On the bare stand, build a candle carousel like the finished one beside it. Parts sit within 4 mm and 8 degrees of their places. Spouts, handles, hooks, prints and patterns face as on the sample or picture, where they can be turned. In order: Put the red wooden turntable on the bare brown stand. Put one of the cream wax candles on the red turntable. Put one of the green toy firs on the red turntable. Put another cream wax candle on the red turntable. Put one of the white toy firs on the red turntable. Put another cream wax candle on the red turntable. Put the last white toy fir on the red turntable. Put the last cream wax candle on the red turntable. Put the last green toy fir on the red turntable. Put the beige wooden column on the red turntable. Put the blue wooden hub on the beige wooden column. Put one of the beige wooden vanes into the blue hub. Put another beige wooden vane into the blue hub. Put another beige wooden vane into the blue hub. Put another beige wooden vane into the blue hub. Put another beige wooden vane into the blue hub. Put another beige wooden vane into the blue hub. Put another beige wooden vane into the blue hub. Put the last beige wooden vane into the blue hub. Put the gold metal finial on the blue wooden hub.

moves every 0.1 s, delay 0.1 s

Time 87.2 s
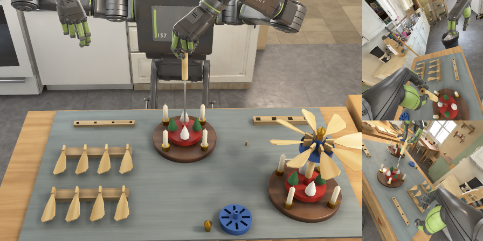C541 R422678541501600499544499410032t515523624i524570625m506570625r490540566l478540559e365673604 L502668507495600508586500552008t516466624i525444626m506442625r490458556l478459551e581661546

hold
hold
hold
hold
R504499500 L503499501
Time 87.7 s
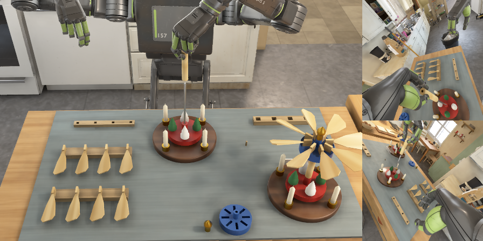C541 R422678541501600499544499410032t515523624i524570625m506570625r490540566l478540559e365673604 L502668507495600508586500552008t516466624i525444626m506442625r490458556l478459551e581662546

L504499501
R503499501
hold
hold
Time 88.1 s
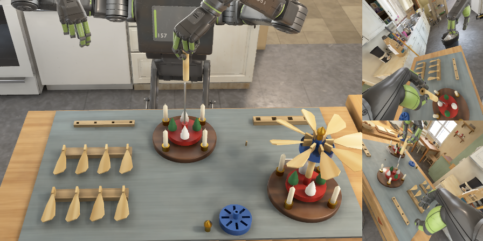C541 R423678541501600499544499410032t515523624i524570625m506570625r490540566l478540559e365673603 L502668507495600508586501552008t516466624i525444626m506442625r490458556l478459551e581662546

L501501502497500501500
L501503503495500502500
L501504503
L501505502e504501502
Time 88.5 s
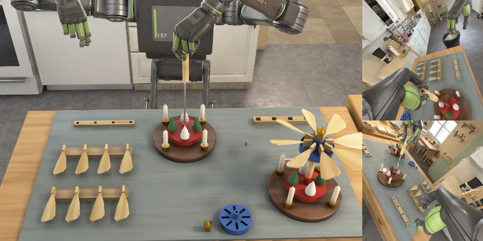C541 R423678541501600499544499410032t515523624i524570625m506570625r490540566l478540559e365673603 L502669507493600504586504552008t516466624i525444626m506442625r490458556l478459551e584663546

L501506501
L501506501
L501506501
L501505501
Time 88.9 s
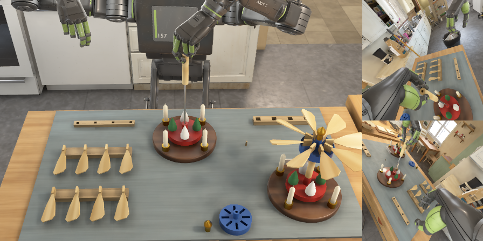C541 R423678541501600499544499410032t515523624i524570625m506570625r490540566l478540559e365673603 L502672508493600504586504552008t516466624i525444626m506442625r490458556l478459551e585664547

hold
hold
hold
L501515501
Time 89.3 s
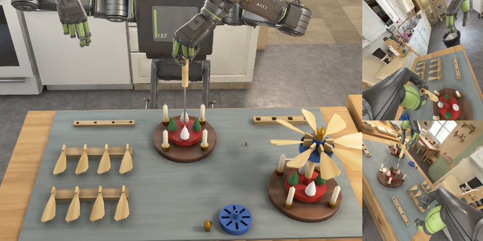C541 R423678541501600499544499410032t515523624i524570625m506570625r490540566l478540559e365673603 L502673507493600504585504552008t516466624i525444626m506442625r490458556l478459551e585664547

L501531501
L502541501
L502543501t502487496i497508497r500499499l500499500e513521501
L501545502e512520502
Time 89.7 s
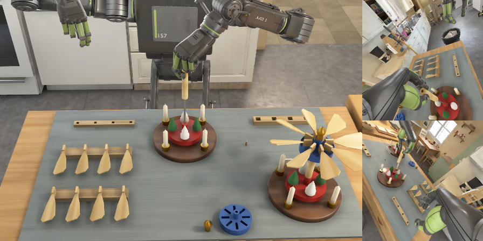C541 R423678541501600499544499410032t515523624i524570625m506570625r490540566l478540559e365673603 L502690507493600504585504552008t516466624i524443626m506442625r490458556l478459551e590673547

L501544502
L501538502
L501530501
L501522502
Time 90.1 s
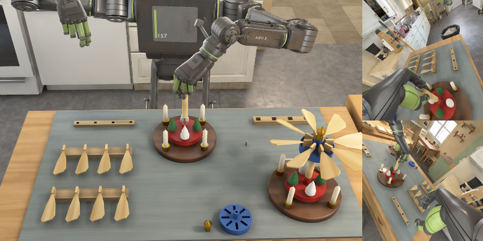C541 R423678541501600499544499410032t515523624i524570625m506570625r490540566l478540559e365673603 L502707507493600503585504552009t516466624i523443626m506442625r490457556l478458551e594681547

L501514502
L501507502
hold
hold
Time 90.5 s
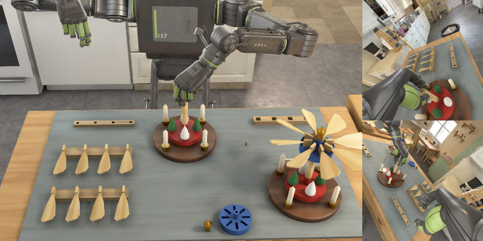C541 R423678541501600499544499410032t515523624i524570625m506570625r490540566l478540559e365673603 L502711507493600503585505552009t516466624i523443626m506441625r490457556l478458551e594683547

Lt500493498i499504498m500504498
Lt501500500i500501500m500501500
Lt500502500i500498500m500498500
Lt500504500i500496500m500496500
Lt500510500i500487500m500489500r500501502l500501501
Lt500511500i500486499m500488499r500502506l501502505
Lt499506500i500491500m500492500r500501504l500501503
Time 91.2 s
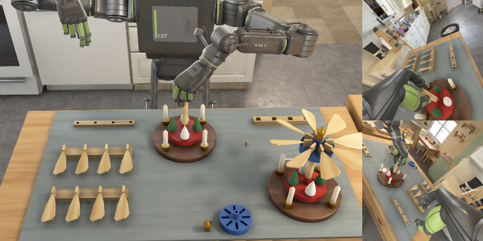C541 R423678541501600499544499410032t515523624i524570625m506570625r490540566l478540559e365673603 L502711508493600504585504552024t516473624i523434626m506434625r490458557l478459551e594683547

Li500498500m500498500r500501503l501501506
Lr500501505
Ll501501504
L501493500r500500504
